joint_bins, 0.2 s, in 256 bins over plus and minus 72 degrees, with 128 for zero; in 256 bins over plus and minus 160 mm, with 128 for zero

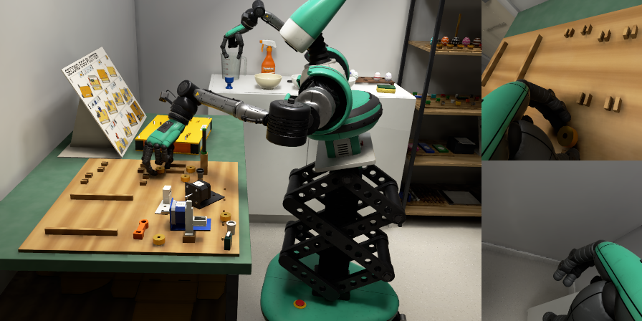R joints 125 89 -74 112 -97 92 -148, 475 -418 1052, 0 0 -100, 98 -20 0, 40, tips 15 19 125, 23 74 126, 6 74 125, -10 40 66, -22 39 60. L joints 141 83 -122 121 58 -92 93, 493 417 873, 0 -1 -100, -54 -84 1, 34, tips 15 -22 124, 24 -71 125, 6 -71 125, -10 -40 66, -21 -39 60. Torso joints 140. Base. Camera 63 1509 1378, 17 -91 -38, -98 -20 3

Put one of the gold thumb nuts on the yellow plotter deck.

128 128 128 128 128 128 128 106 128 128 128 128 128 128 128 128 128 128 128 128 128 128 128 128 128 128 128 128 128 128 67 128 125 128 128 131 128 128 132 128 128 128 128 128 128 128 128 128 128 128
